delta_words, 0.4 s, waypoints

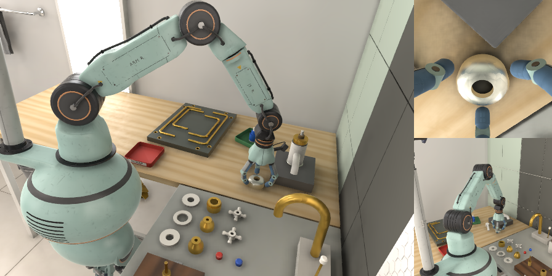R 207 668 792, 0 100 2, -13 1 -99, 66, tips 0 -42 147, 35 20 146, -36 20 147. Base. Camera 696, 2 54 84, 100 -4 0

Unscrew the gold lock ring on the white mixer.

R right 40 up 136 away 22 cw 27 open 14t500493499i507504500m494504499
